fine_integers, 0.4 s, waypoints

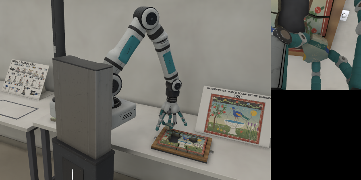R 422 -167 80, 1 1 -100, 52 85 1, 45, tips 0 -29 146, 90 -29 145, 18 25 147, -18 26 146, -96 -32 142. Base. Camera -769 -754 746, 77 54 -33, 59 -80 5
42181,-16672,7984,8564,30198,187,4501,0,-2944,14646,9025,-2889,14471,1781,2475,14660,-1823,2578,14616,-9639,-3162,14210,0,0,0

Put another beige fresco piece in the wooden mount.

43146,-27093,7736,9406,29897,4,3006,0,-2096,14327,9007,-2876,14479,1335,1815,14401,-1385,1997,14378,-9608,-3149,14229,-5,-11,-1
